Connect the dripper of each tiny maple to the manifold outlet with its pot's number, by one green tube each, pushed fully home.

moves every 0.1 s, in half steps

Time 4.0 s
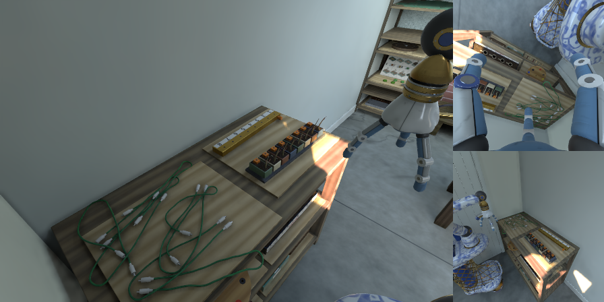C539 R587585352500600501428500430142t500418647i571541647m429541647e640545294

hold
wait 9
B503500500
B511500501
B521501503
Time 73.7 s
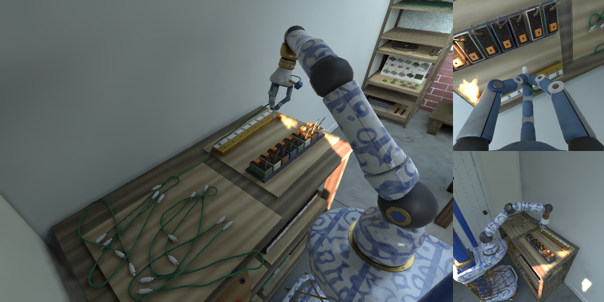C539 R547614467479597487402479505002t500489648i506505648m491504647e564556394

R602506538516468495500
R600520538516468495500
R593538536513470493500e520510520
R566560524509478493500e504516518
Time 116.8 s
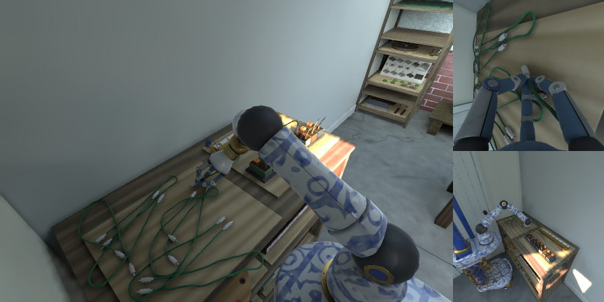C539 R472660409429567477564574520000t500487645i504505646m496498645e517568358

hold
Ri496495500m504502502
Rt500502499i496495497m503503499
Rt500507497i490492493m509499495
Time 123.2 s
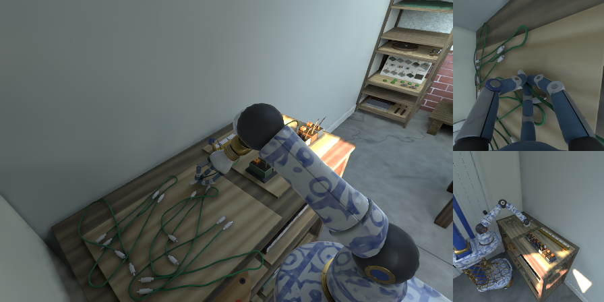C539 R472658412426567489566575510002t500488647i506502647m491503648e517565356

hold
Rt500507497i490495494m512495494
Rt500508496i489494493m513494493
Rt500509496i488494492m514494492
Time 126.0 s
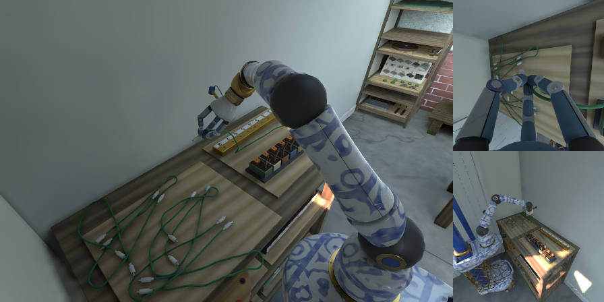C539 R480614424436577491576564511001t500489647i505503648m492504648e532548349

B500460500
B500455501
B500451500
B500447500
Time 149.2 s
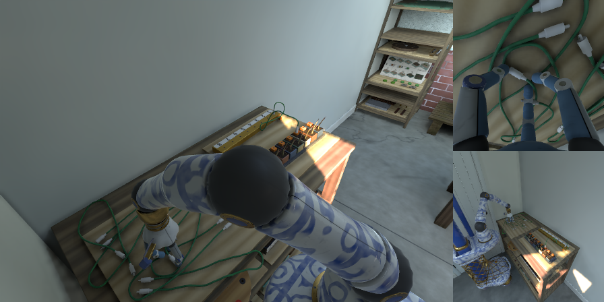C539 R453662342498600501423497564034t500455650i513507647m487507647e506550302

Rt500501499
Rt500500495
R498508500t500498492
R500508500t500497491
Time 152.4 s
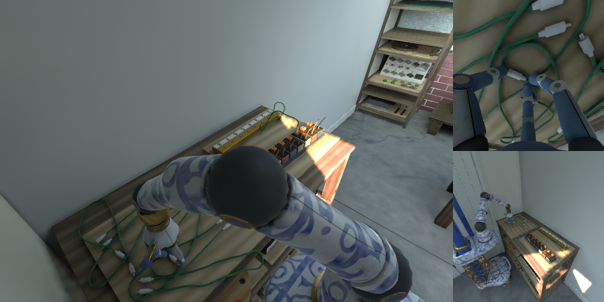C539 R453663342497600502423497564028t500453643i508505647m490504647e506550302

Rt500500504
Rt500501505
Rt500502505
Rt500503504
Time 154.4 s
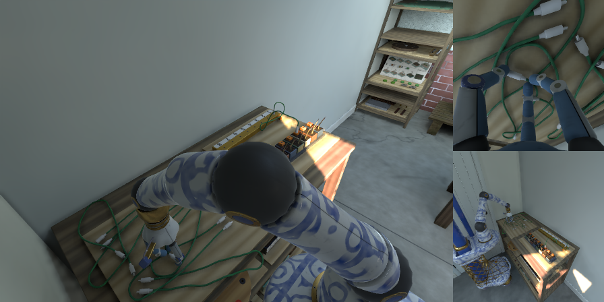C539 R454660341497600502423497564027t500455649i508505647m491504647e508548301

Rt500497492
Rt500496493
Rt500498500
Rt500500504
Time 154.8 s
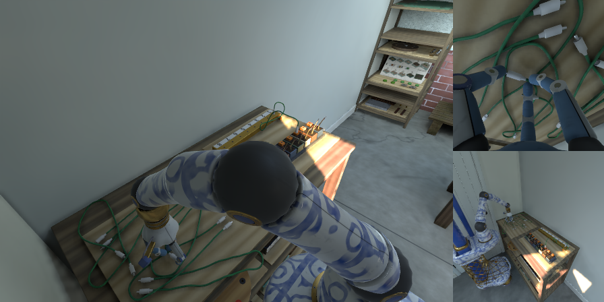C539 R454659341497600502423497564029t500451642i508505647m491504647e508548301

Rt500501505
Rt500498503i505503499m495504499
Rt500501501
Rt500502501m496503500
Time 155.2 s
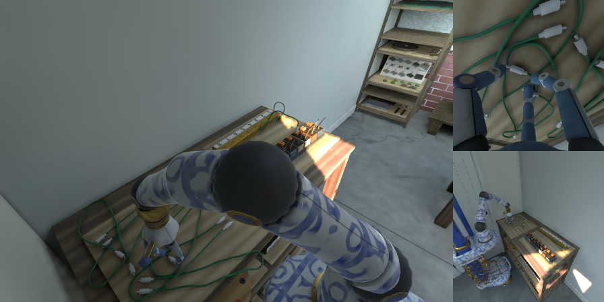C539 R454659341497600502423497564033t500451646i511506646m489506646e508548301

hold
hold
hold
hold
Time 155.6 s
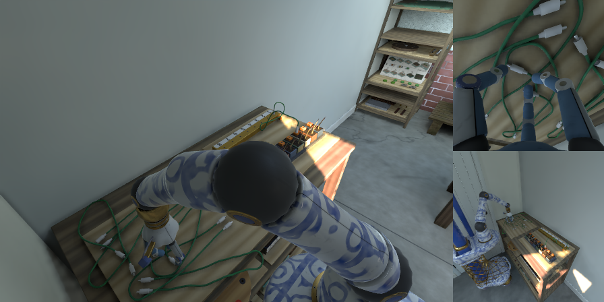C539 R454659341497600502423497564035t500454647i513508646m487507647e508548301

hold
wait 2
R498504498502498502500
R496510498504496502500
R496512500
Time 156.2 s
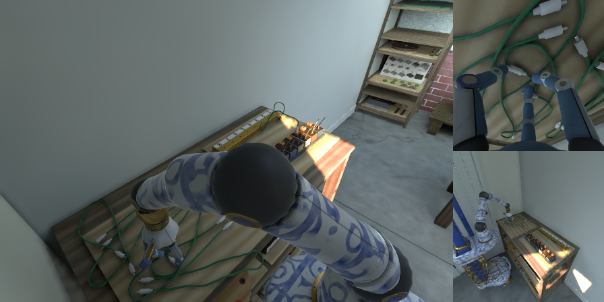C539 R453660341496600503422495563035t500454647i513508646m487507647e508548300

R496510502
R494506504500500502500e492508497
R489504509
R487502509
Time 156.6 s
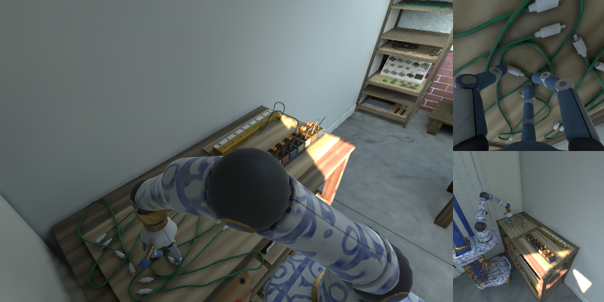C539 R452662342496600504422495562036t500452647i513508646m487507647e506550300

R487504511
R491504509t500503500
R495506506t500506500
Rt500510499
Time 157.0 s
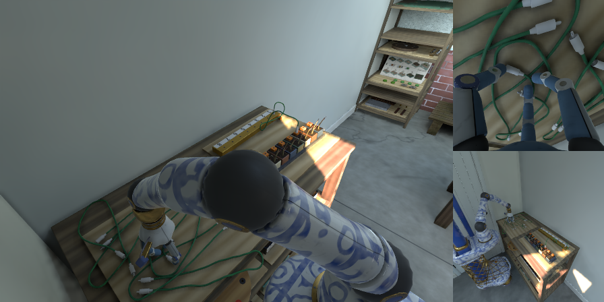C539 R450662343496600503422495563037t500450647i513508646m487507647e505551301

R498506502t500511499
R498506500t500513499
hold
Rt500504500
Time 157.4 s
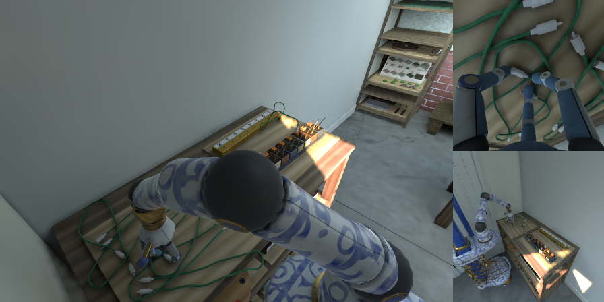C539 R450662343496600503422495562032t500458646i513508646m487507647e505552301

Rt500500501
Rt500496501
R498504502t500492501
Rt500490500
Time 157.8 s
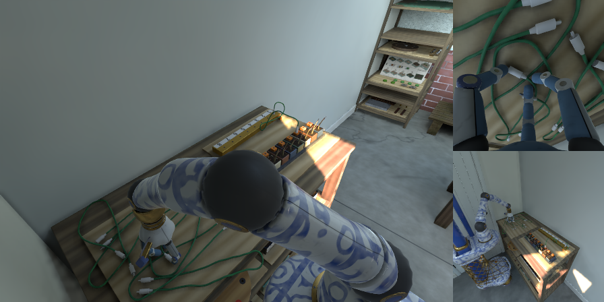C539 R450663344496600503422495563036t500452647i513508646m487507647e505552301

Rt500491500
Rt500497499
Rt500504499
Rt500507499
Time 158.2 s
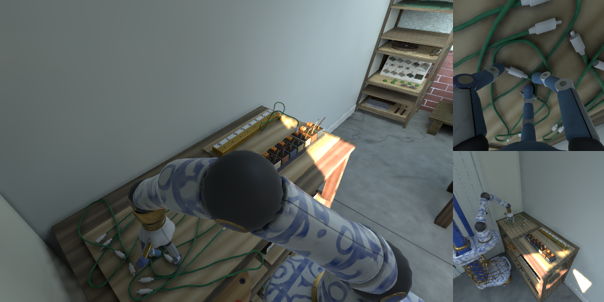C539 R450663344496600504422494563039t500447646i513508646m487507647e505552301

Rt500506500
hold
hold
Rt500502501
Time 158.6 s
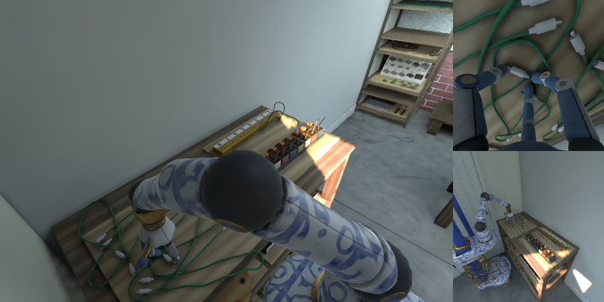C539 R450663344496600504422494563036t500453646i513508646m487507647e505552301

Rt500502501
R500498500t500503501
R500490500
R500482500t500501500
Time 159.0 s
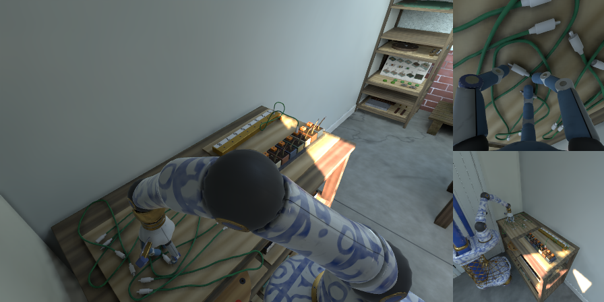C539 R450662344496600504422494562034t500455647i513508646m487507647e505551301

R500482500t500498499
R500488500
R500494500
hold
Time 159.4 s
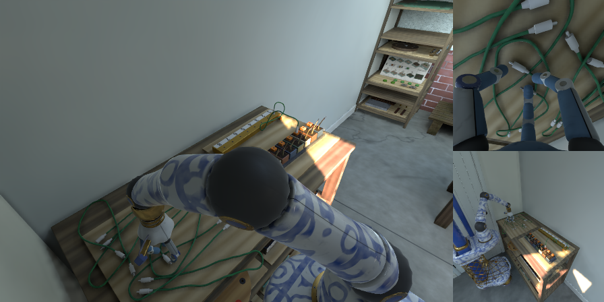C539 R450659343496600504422494563035t500453646i513508646m487507647e506550301

hold
hold
R494502499500510500500
R488506499500516498500
R490510499500512498500
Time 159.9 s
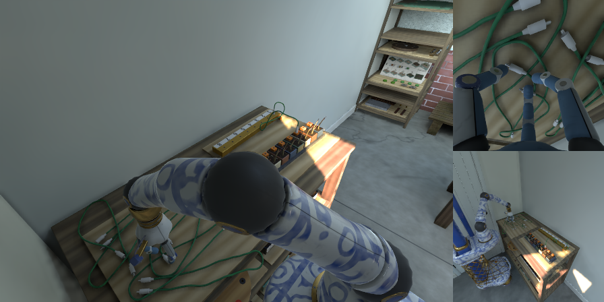C539 R449660343497600504427495568035t500453646i513508646m487507647e505551300

R498514498
R502510498
R502506498
R504504498
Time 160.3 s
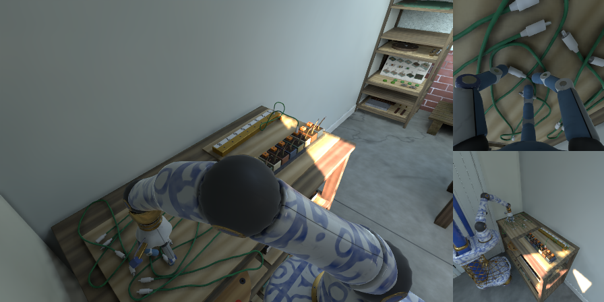C539 R449662343497600504427495569035t500453646i513508646m487507647e504553300

R504504498
R504504498
R502504498t500499501
hold
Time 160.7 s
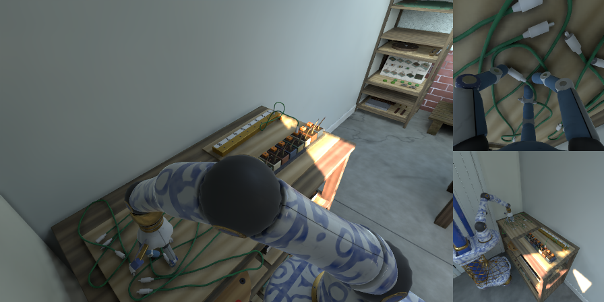C539 R449663342497600504427495569035t500453647i513508646m487507647e504552300

hold
hold
Rt500501499
Ri494496500m506497500
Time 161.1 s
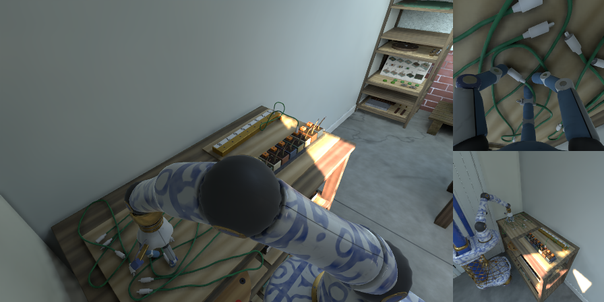C539 R449663342497600504427495568036t500453647i513508646m487507647e504553300

Rt500502499
hold
hold
hold
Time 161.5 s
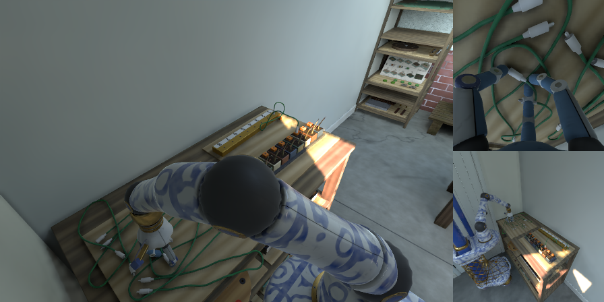C539 R449663342497600504427495568028t500454646i509505647m491505647e504553300

hold
hold
Rt500501501
hold
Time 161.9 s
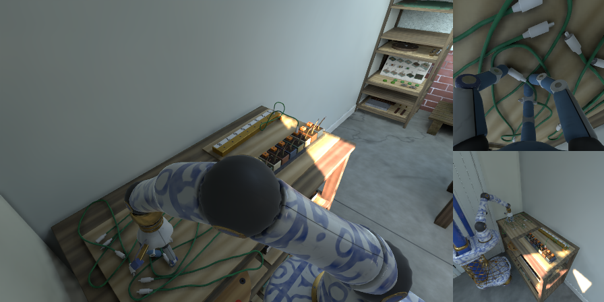C539 R449663342497600504427495568028t500454647i509505647m491505647e504553300

Rt500501501
hold
hold
R500498500t500517499i523514499m478513498
R500496500t500520498i526516497m474515497
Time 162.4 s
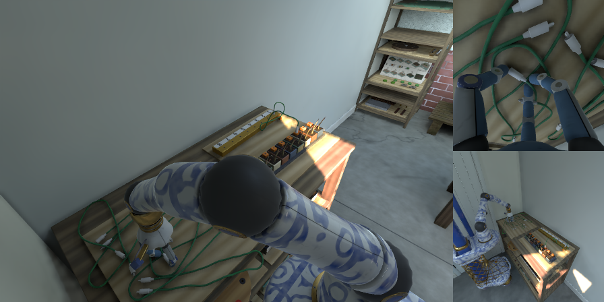C539 R449663342497600504427495568029t500454647i509505647m490505647e504552300

R500494500t500519498i520512499m480511499
R500496500t500511498i506503500m494503500
R500494500i498499501m501499501
R500490500t500499500m503499501
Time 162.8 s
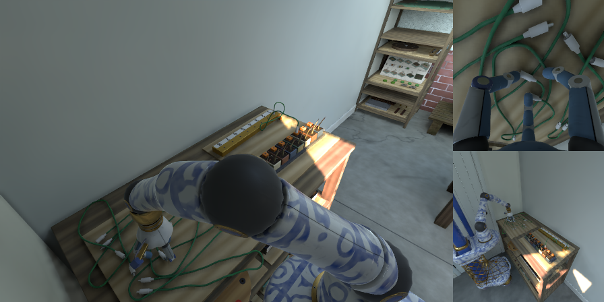C539 R449662342497600504427495568047t500475645i531518646m469517646e505552300

R500480504t500493501
R502474506t500492501
R502480504t500494501
hold
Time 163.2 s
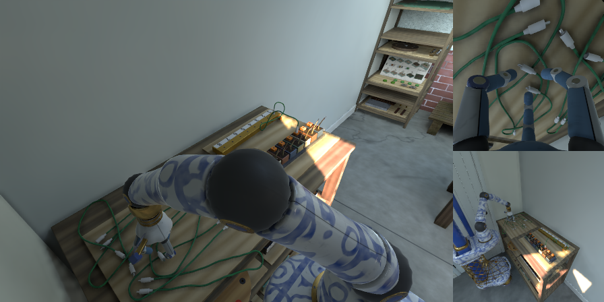C539 R450658343497600504427495568048t500469646i528516646m472517647e507550300

hold
hold
hold
hold
Rt500486500i485491500m515491500
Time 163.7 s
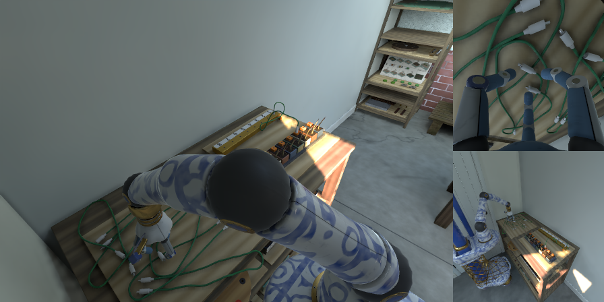C539 R450657343497600504427495568049t500468646i528516646m472517647e507550300

hold
Rt500489500
hold
Ri498499500
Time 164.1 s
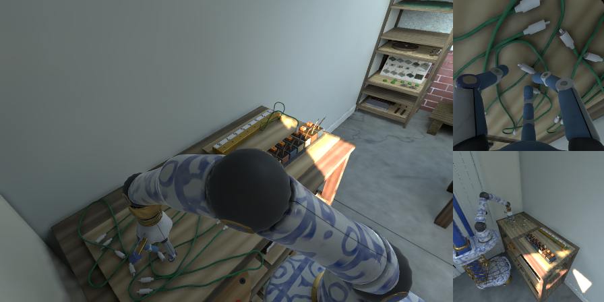C539 R450657343497600504427495568036t500454647i514508646m486508647e507550300

hold
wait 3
R489502507498506500500
R477504512498514500500
R473506514498514498500
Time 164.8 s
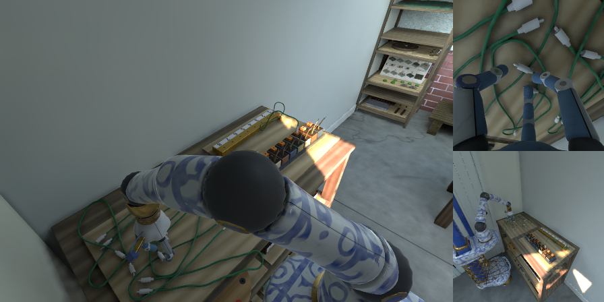C539 R447658344497600503431496572035t500454647i513508647m487508647e505552301

R479508510498512498500
R487514507500508500500
R494518502
R500518500
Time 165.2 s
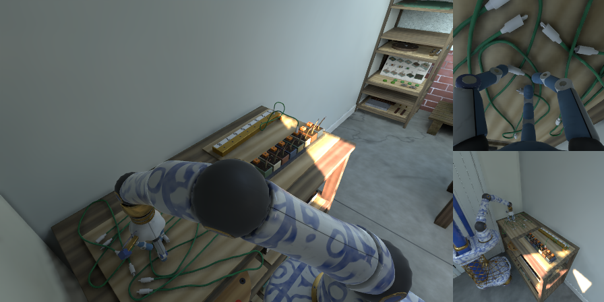C539 R444660346498600503435497576035t500453647i513508647m487508647e501556302

R500514500
R500508500
R502506498
R504508498
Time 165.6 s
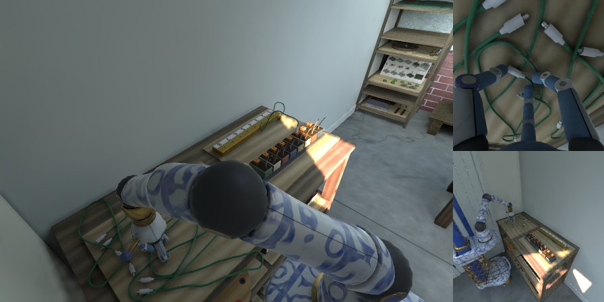C539 R445662346498600503435497576036t500453646i513508647m487508647e501556302

R502508498t500501501
R502506498
Rt500502501
Rt500503500
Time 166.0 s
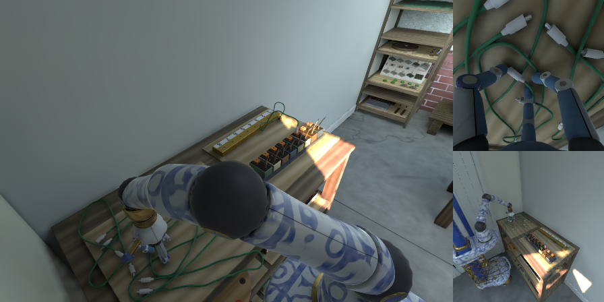C539 R445663345498600503435497576036t500452647i513508647m487508647e501556302

Rt500504499
Rt500504499
Rt500504499
hold
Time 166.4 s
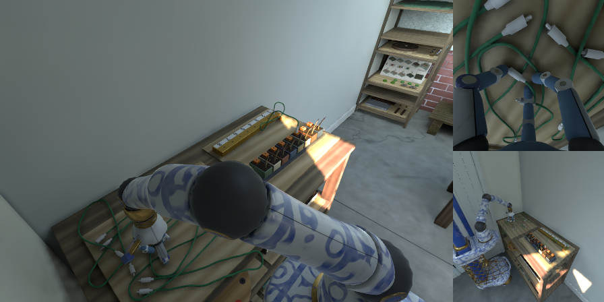C539 R445663345498600502435497576035t500454646i513508647m487508647e501556302

Rt500503499
Rt500502500
Rt500501501
Rt500500501i494496500m506496500
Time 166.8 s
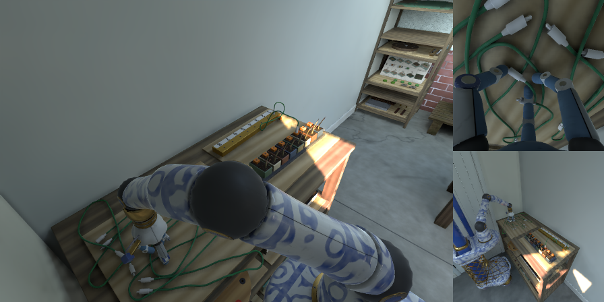C539 R445663345498600502435497576035t500454646i513508647m487508647e501556302

Rt500501501
hold
hold
Rt500503500
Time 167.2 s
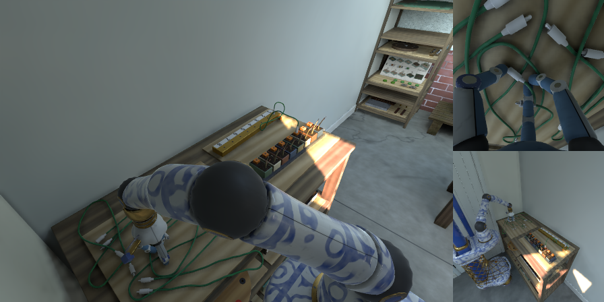C539 R445663345498600502435497576027t500452647i508504647m492504647e501556302

Rt500504500
Rt500505499
hold
Rt500505499
